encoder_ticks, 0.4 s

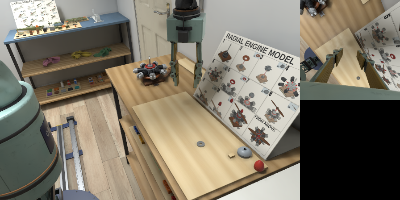R joints 5 37 120 3 23 -58, 677 -51 931, 0 2 -100, 77 -64 -1, 61. Torso joints 166. Camera 292 -753 1353, 26 80 -53, 93 -36 -9
2106,2468,3417,2079,2308,1391,61,166

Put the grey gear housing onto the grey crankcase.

2200,2488,3376,2047,2330,1457,61,166
